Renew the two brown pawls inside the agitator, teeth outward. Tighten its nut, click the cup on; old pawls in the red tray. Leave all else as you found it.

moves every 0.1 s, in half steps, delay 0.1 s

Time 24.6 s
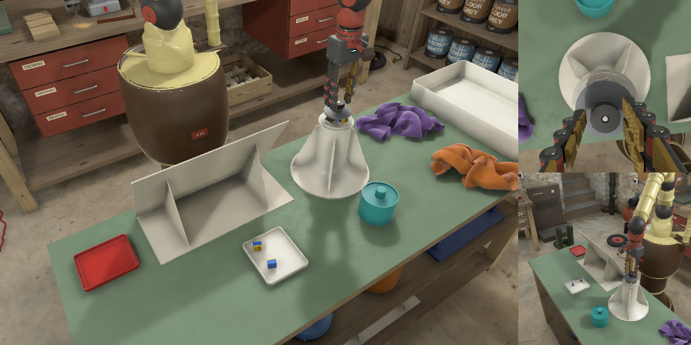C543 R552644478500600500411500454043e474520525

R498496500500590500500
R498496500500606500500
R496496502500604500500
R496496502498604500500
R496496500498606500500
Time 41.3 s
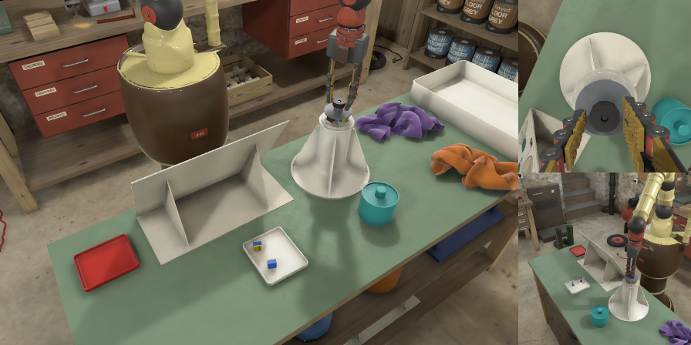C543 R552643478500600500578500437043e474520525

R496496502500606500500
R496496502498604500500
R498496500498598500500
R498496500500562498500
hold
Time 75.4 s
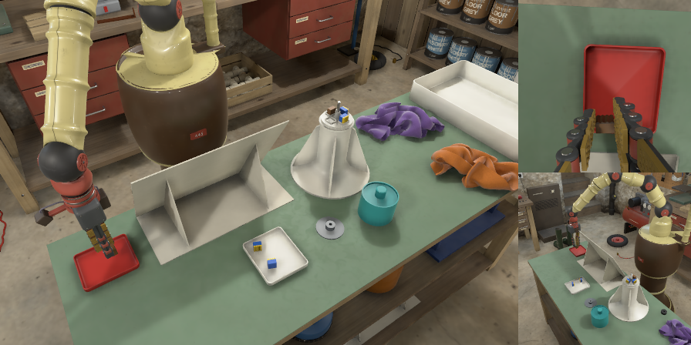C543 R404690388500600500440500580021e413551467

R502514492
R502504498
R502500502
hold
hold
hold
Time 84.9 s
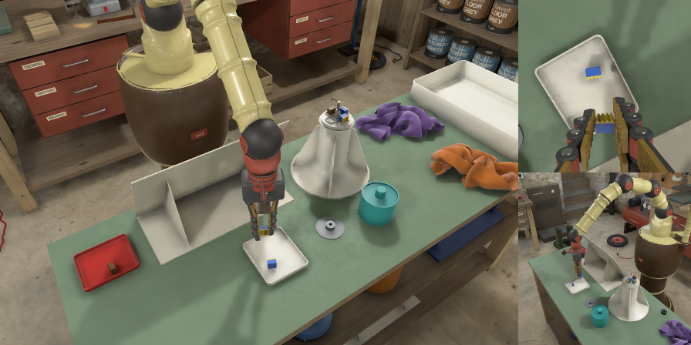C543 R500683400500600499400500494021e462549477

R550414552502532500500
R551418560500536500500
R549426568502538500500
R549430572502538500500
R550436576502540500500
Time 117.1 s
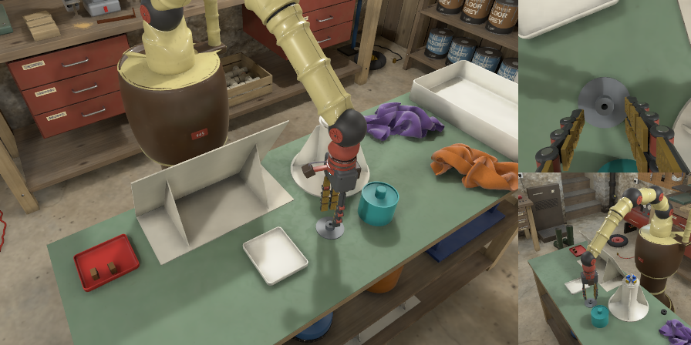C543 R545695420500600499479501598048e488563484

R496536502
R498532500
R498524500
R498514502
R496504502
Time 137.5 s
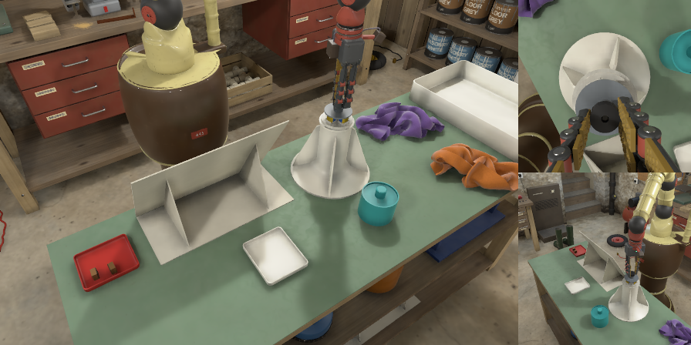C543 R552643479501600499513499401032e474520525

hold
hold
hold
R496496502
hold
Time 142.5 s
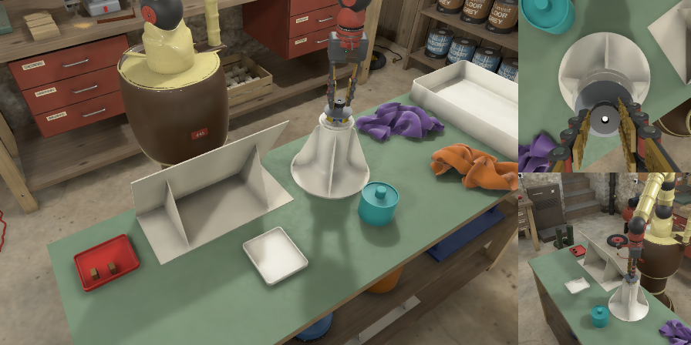C543 R553644478500600500403500524032e474521525

R496496502500606500500
R496496502500606500500
R496496502500604500500
R496496502500604500500
R496496502500606500500
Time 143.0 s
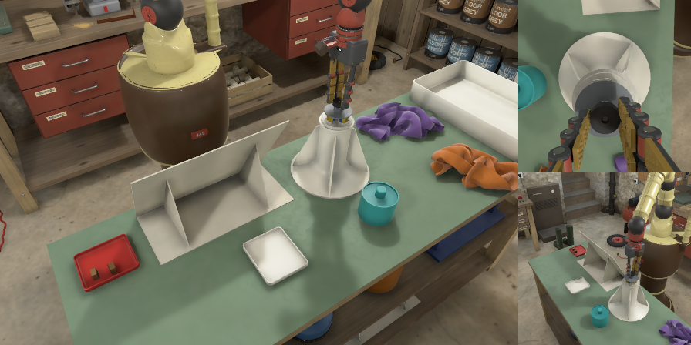C543 R553644478500600500458500591032e474521525

R496496502500606500500
R498496502500606500500
R498496502500606500500
R498496502500604500500
R498496502500604500500
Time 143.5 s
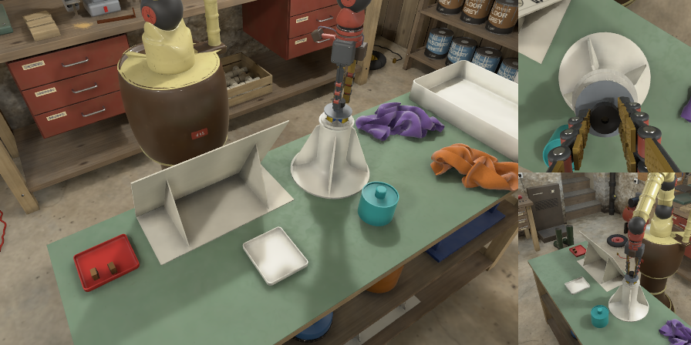C543 R552644478501600500553500585032e474521525

R498496502500606500500
R498496502500606500500
R498496502500606500500
R498496500500606500500
R498496500500604500500
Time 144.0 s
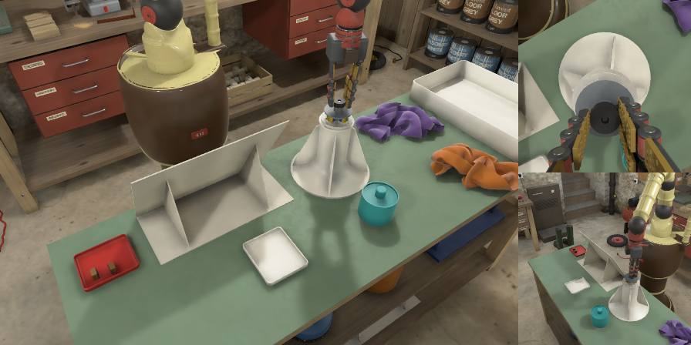C543 R552644479501600499600499501032e474521525

R498496500500604502500
R500496500500606502500
R500496500500606500500
R498496500500604500500
R498496500500604500500
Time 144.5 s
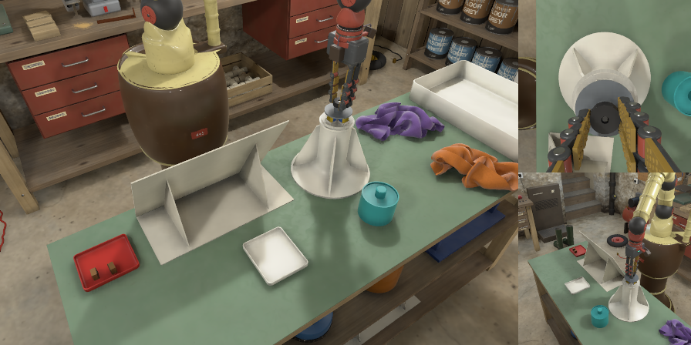C543 R552644479500600499556499417032e474521525

R498496500500598500511
R498496500500562500500
R498496500500522500500
hold
hold
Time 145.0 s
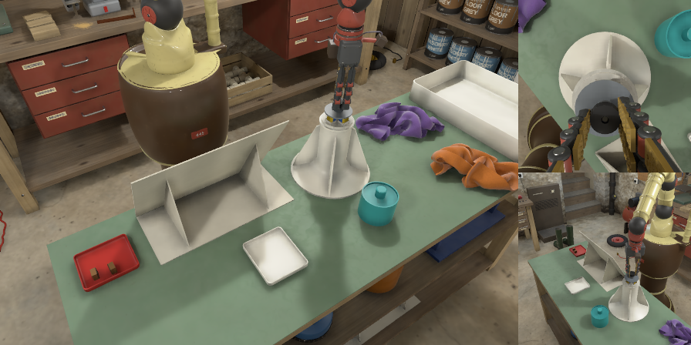C543 R553644479500600499502499400032e474521525

hold
hold
hold
hold
hold
R496498500500456500500
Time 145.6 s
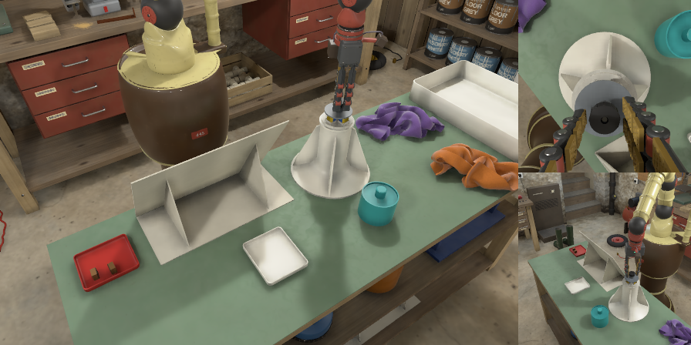C543 R553644479500600500503500400043e474521525

R496498500500412500500
R496496500500396500500
R496496502500396500500
R496496502500396500500
R498496500500394500500
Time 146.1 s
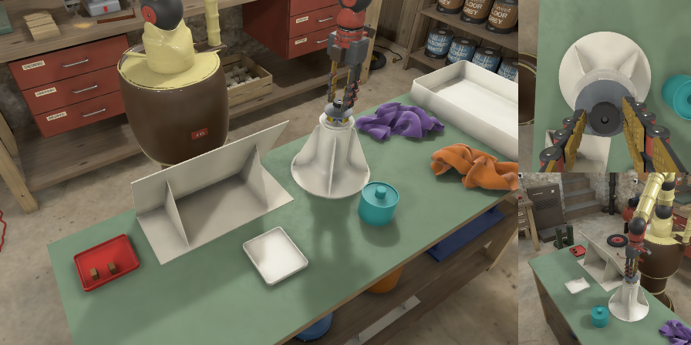C543 R552644479500600499575500433043e474521525

R498496500502394500500
R496496500502396500500
R496496500500396500500
R496496500500394500500
R498496502500394500500
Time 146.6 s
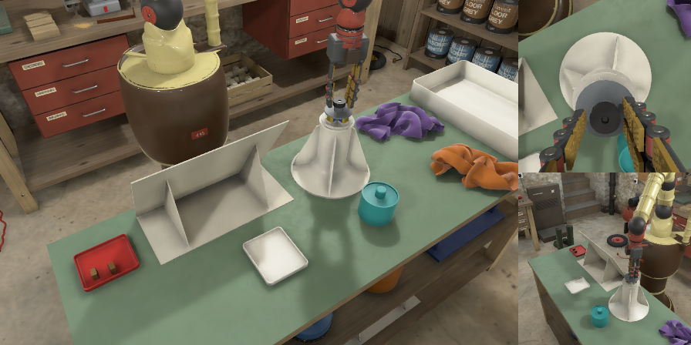C543 R552644479500600499597500526043e474521525

R498496500500396500500
R498496500500396500500
R496496500500394500500
R496496502500394500500
R496496502500396500500
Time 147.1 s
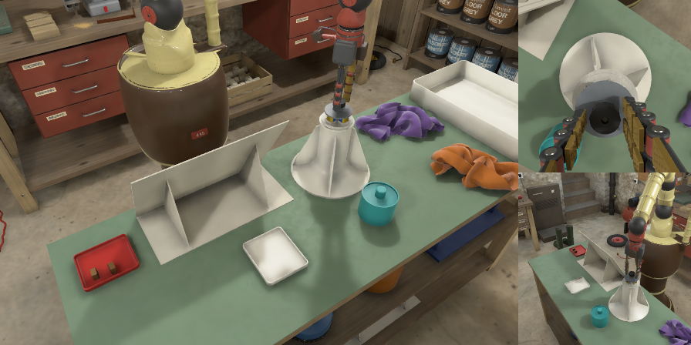C543 R553644479500600499530501595043e474521525

R498496500500396500500
R498498500502394500500
R496498500502394500500
R496496500500396500500
R496494502500396498500
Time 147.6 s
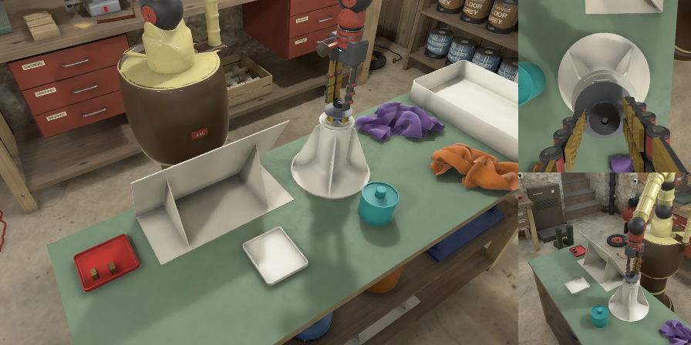C543 R552644478500600500437500577043e474521525

R498496502500394498500
R498496500500394500500
R498498500500396500500
R498496500500396500500
R496496502500402500500
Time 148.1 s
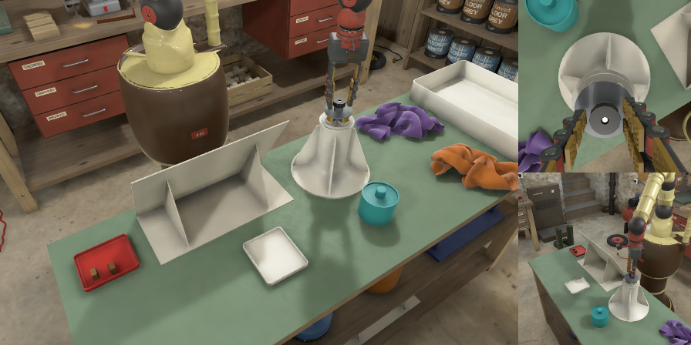C543 R553644479500600500401500490043e474521525

R496496502500438500500
hold
hold
R496496500500500498460
R496496500500500498460
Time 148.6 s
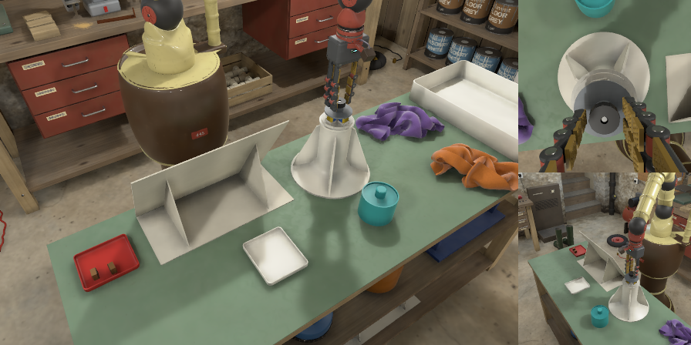C543 R553644479500600499411500454043e474521525

R496496500500500500460
hold
R498496502500500500460
hold
R496496500
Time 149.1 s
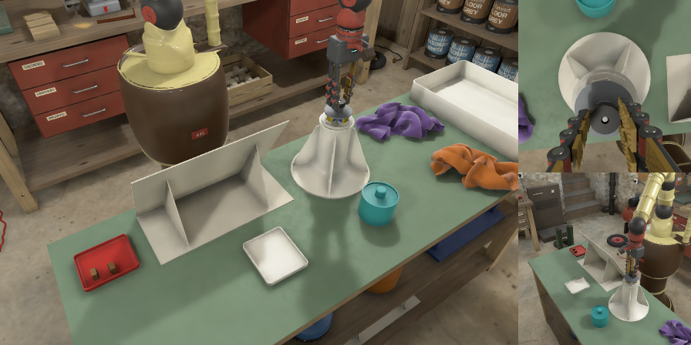C543 R553644479500600499411500454032e474521525

hold
hold
hold
R496496500500508500500
R496496500500544500500
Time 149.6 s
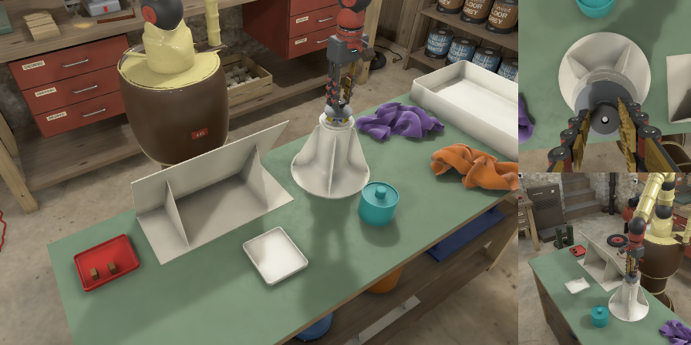C543 R553644479500600500410500456032e474521525

R496496500500584500500
R496496500500602500500
R496496500500604500500
R496496500500606500500
R496496502500606500500
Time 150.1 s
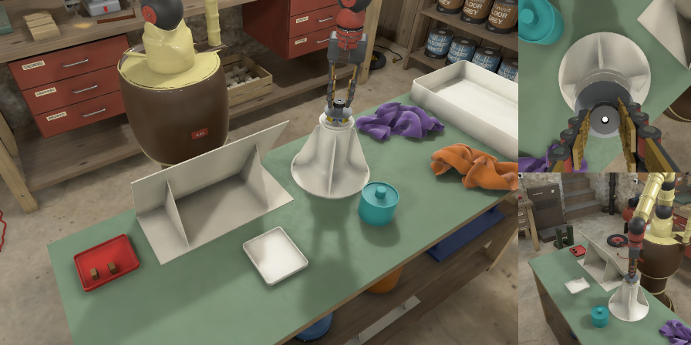C543 R553644479500600500406501533032e474521525

R496496502500606500500
R496496502500604500500
R496496502500604500500
R496496502500606500500
R496496502500606500500
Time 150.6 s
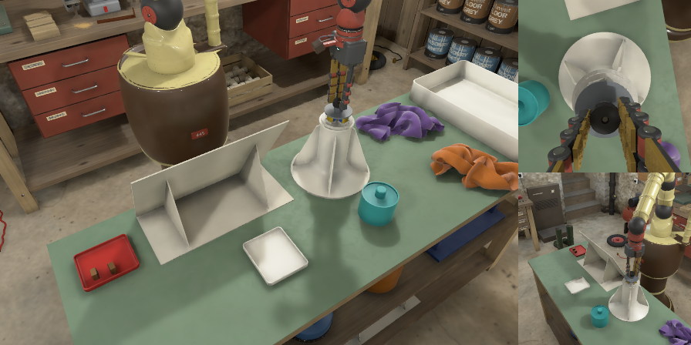C543 R553644478501600500476501597032e474521525

R496496502500606500500
R496496502500606500500
R498496502500604500500
R498496502500604500500
R498496502500606500500
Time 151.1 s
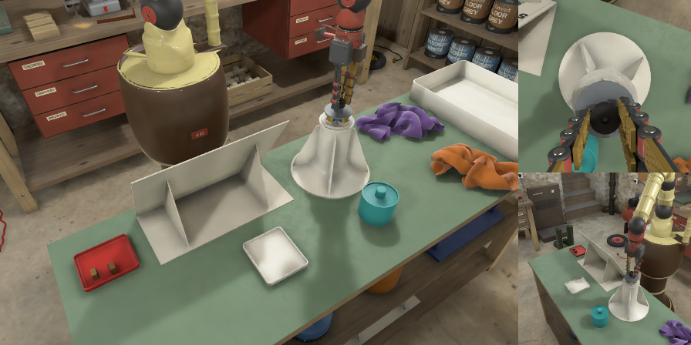C543 R552645478501600499569500573032e474521525

R498496502500606500500
R498496502500604500500
R498496502500604500500
R498496502500606500500
R498496502500606500500
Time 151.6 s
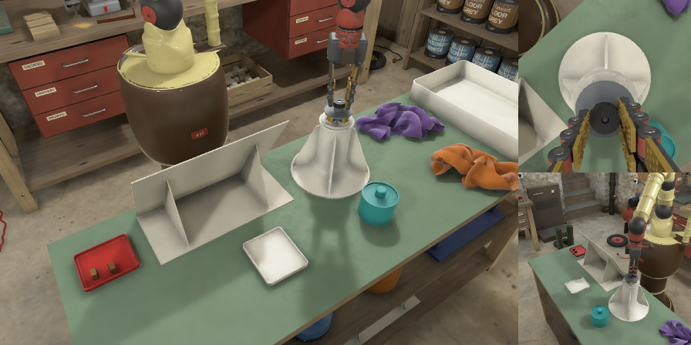C543 R552645479501600499598499482032e474521525

R498496500500606500500
R498496500500606500500
R498496500500604500500
R498496500500604500500
R498496500500598500511
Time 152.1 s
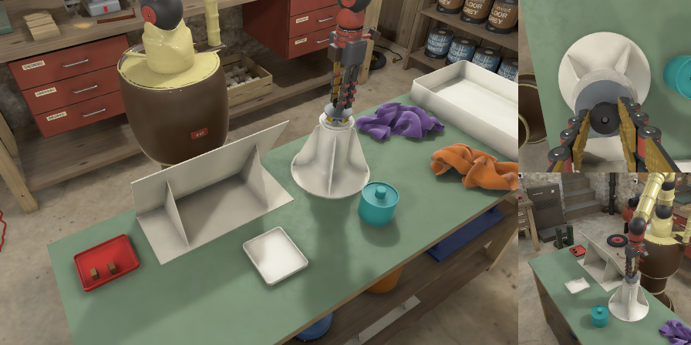C543 R552645479500600499539499408032e474521525

R498496500500562500500
R498496500500522500500
hold
hold
hold
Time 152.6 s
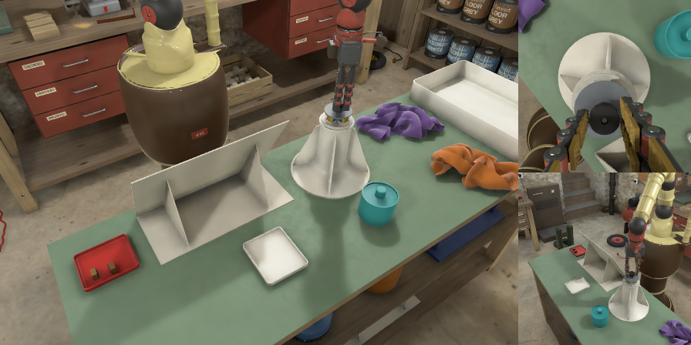C543 R553645478500600499502499400041e474521525

hold
hold
hold
R496498502500456500500
R496498500500412500500
R496496500500396500500
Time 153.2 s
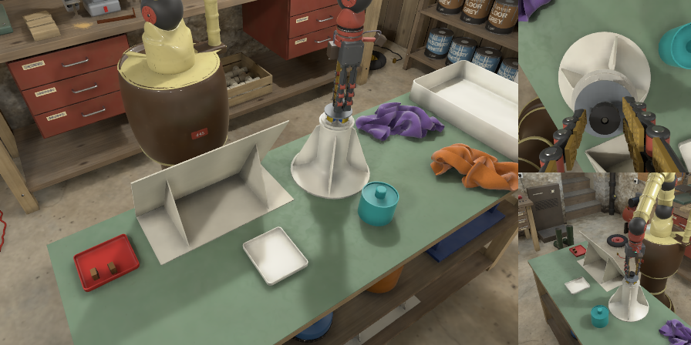C543 R553645479500600499525499403043e474521525

R498496500502396500500
R498496502502394500500
R496496500500394500500
R496496500500396500500
R496496502500396500500
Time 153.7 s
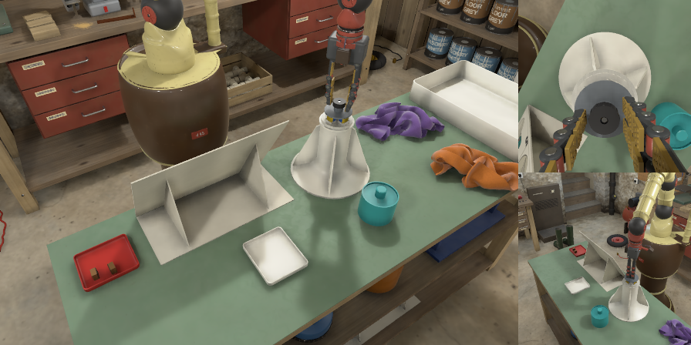C543 R553645478500600499595500468043e474521525

R498496502500394500500
R498496500500394500500
R496496500500396500500
R496496500500396500500
R496496500500394500500
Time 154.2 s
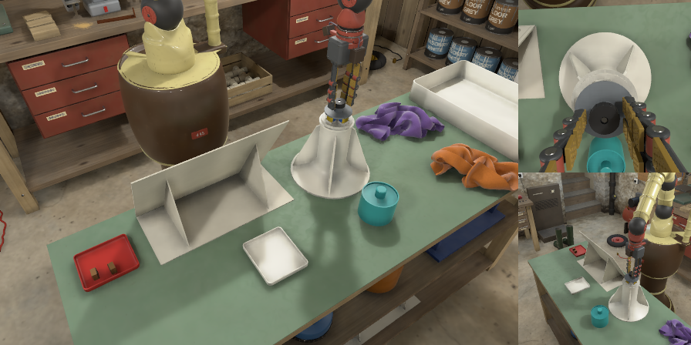C543 R553645479500600499579501561043e474521525

R498496500500394500500
R498496500500396500500
R498496502500396500500
R496498502500394500500
R496498500500394500500
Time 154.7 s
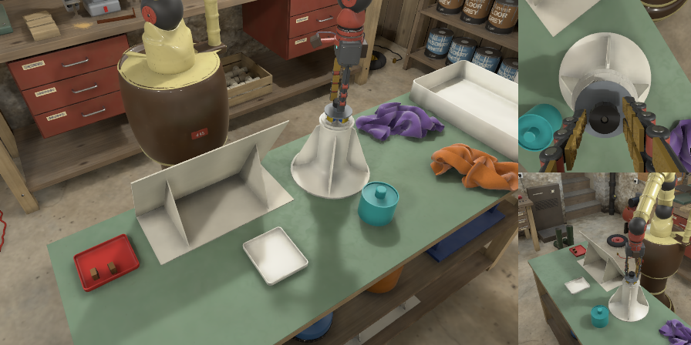C543 R553645479500600499491501600043e474521525

R496496500500396500500
R498496500500396500500
R498496502500394500500
R498496502500394500500
R496496500500396500500
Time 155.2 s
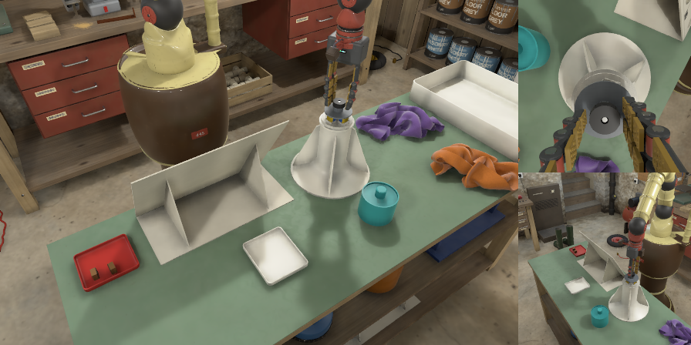C543 R553645479500600499412501547043e474521525

R496496500500396500500
R496496500502396500500
R498496502502402500500
R498496500500438500500
hold
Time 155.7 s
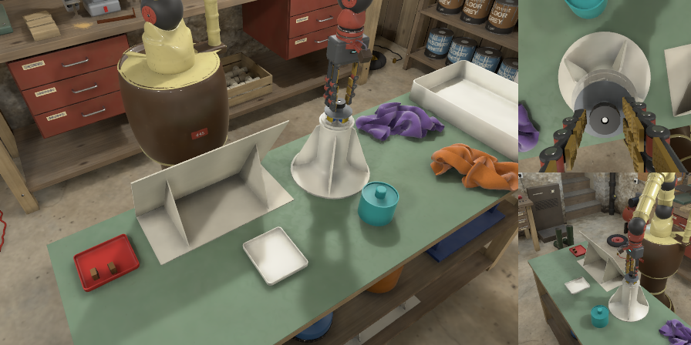C543 R553645479500600500410500457043e474521525

R496496502
R496496502500500498460
R496496500500500498460
R496496500500500500460
hold
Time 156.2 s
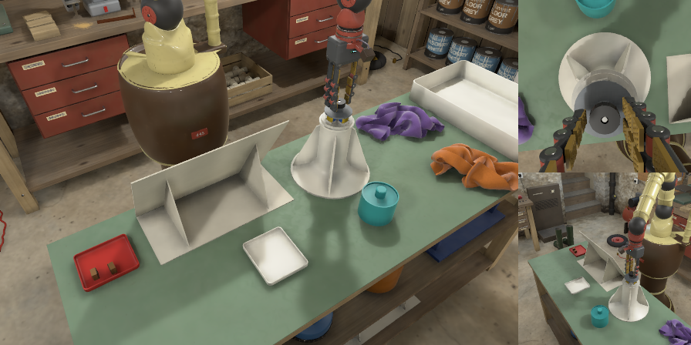C543 R552645479500600499411500454043e474521525

hold
R498496500500500500462
hold
hold
hold
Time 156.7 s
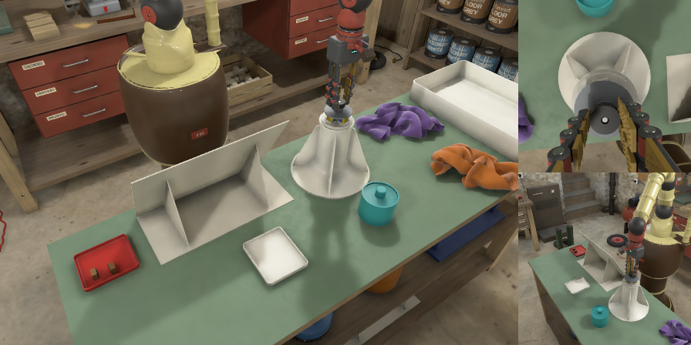C543 R553645479500600500411500454032e474521525

hold
R496496500500508500500
R496496500500544500500
R496496500500584500500
R496496500500602500500
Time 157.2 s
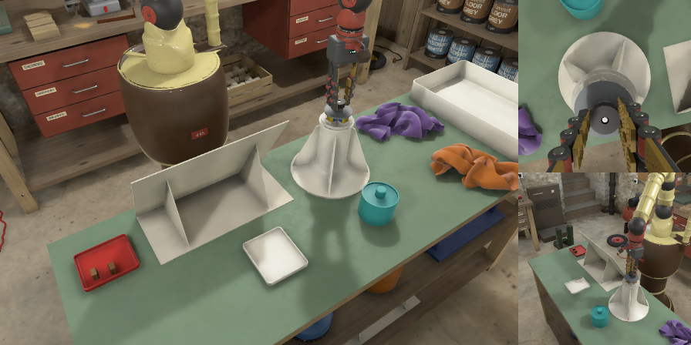C543 R553645479500600500403500475032e474521525

R496496502498604500500
R496496502498606500500
R496496502500606500500
R496496502500606500500
R496496502500604500500
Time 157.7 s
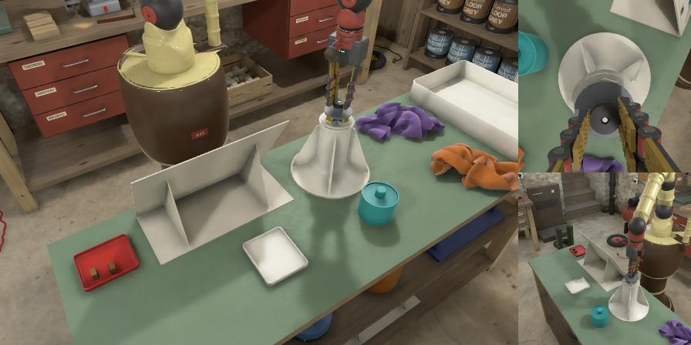C543 R553645478500600499426500567032e474521525

R496496502500604500500
R496496502500606500500
R496496502500606500500
R498496502500606500500
R498496502498606500500
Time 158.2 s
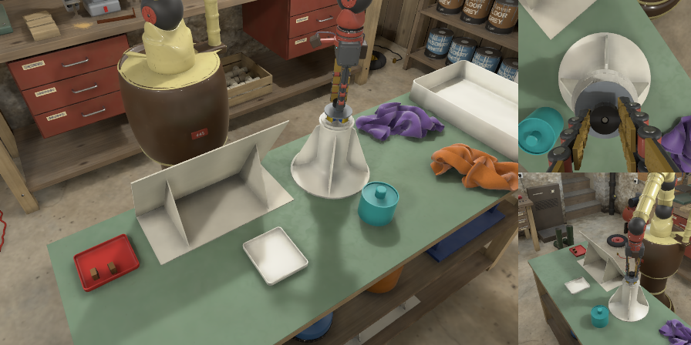C543 R552645478500600500516500599032e474521525

R498496502498604500500
R498496502498604500500
R498496502498606500500
R498496500498606500500
R498496500500606500500
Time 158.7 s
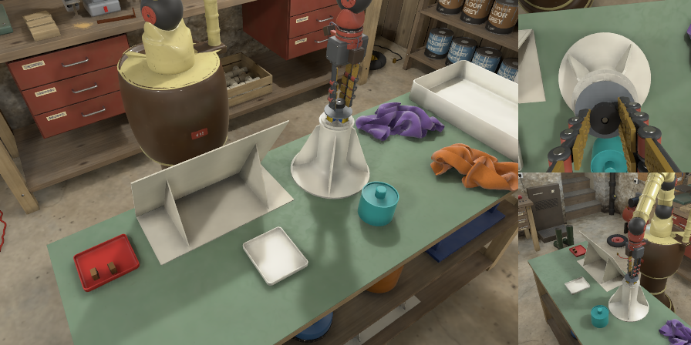C543 R552645479500600500592500540032e474521525

R498498500500606500500
R498498500500604500500
R498498500500604500500
R498498500500606500500
R498498500500606500500
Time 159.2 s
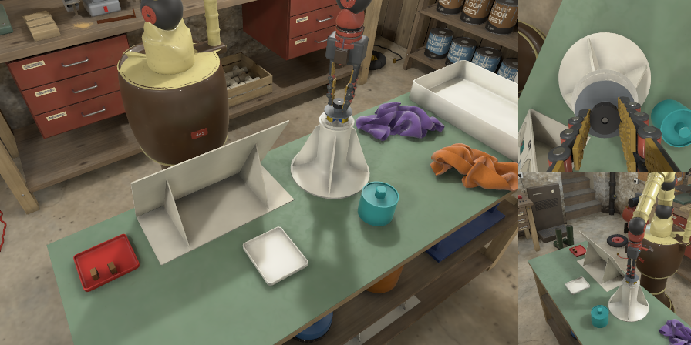C543 R552645479501600500584499446032e474521525

R498498500500606500500
R498498500500606500500
R498498500500598500511
R498498500500560500500
R498498500500522500500
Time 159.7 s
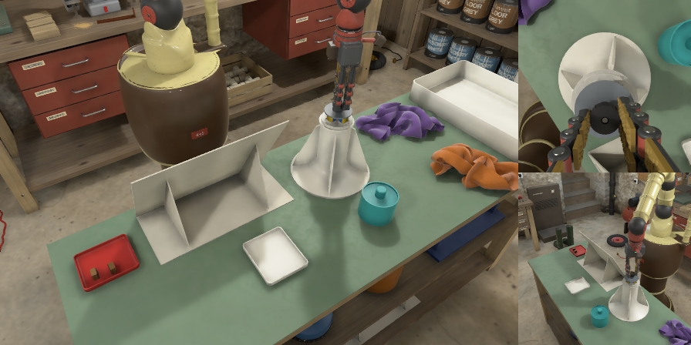C543 R552645479501600499506499400032e474521525

hold
hold
hold
hold
hold
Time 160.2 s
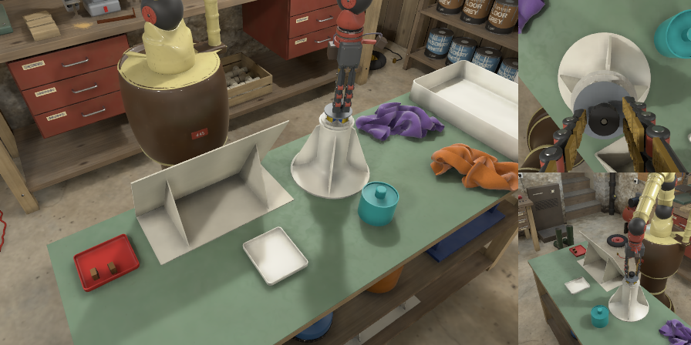C543 R553645478500600499502499400043e474521525

hold
R496496500500456500500
R498496500500412500500
R498496500500396500500
R496496502500394500500
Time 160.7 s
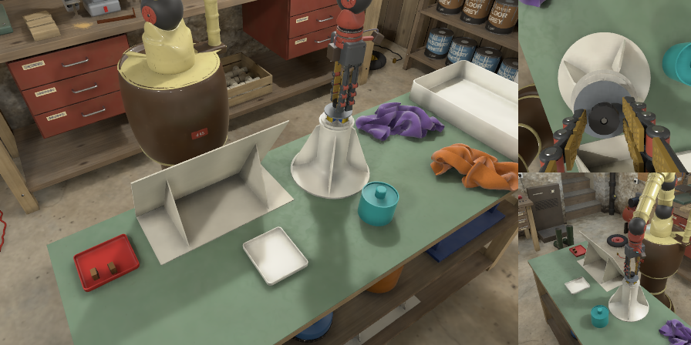C543 R553645478500600499543499410043e474521525

R496496502500394500500
R496496500500394500500
R496496500500394500500
R498496500500396500500
R498496500500396500500
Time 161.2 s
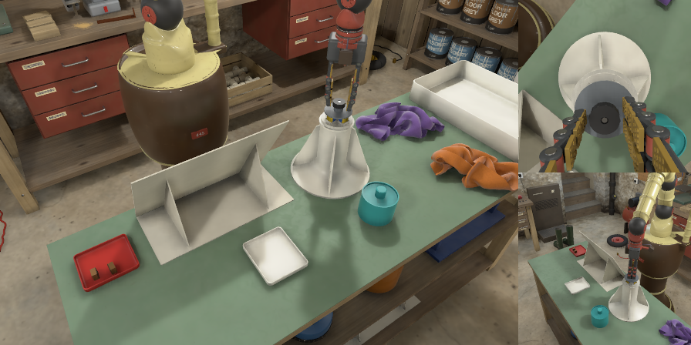C543 R552645479500600499599500487043e474521525

R496496500500394500500
R496496502500394500500
R496496502500396500500
R498498500500396500500
R498498500500396500500
